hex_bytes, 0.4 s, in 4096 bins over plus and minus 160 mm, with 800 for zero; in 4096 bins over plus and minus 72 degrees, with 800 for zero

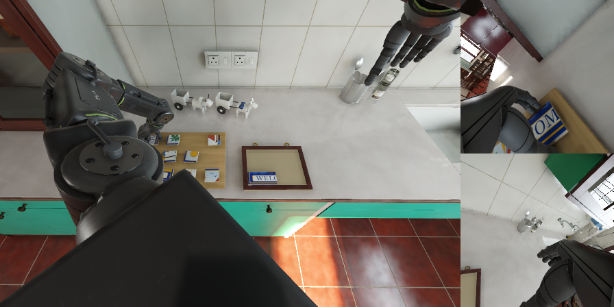R 280 190 324, 0 100 0, 72 0 69, 81, tips 13 -10 103, 18 89 104, 3 90 105, -11 90 102, -24 88 86. L -347 635 518, -2 100 0, 100 2 2, 60, tips 13 -3 105, 20 -76 105, 5 -76 105, -8 -33 55, -18 -32 50. Base. Head 46 55. Camera 658, 0 82 57, 100 0 0

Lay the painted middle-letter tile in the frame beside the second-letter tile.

8008008008008008000008008008008008008008008008008008008008008008008008008008008008006518007C280080084C800800857801800800800800800800800800800800800
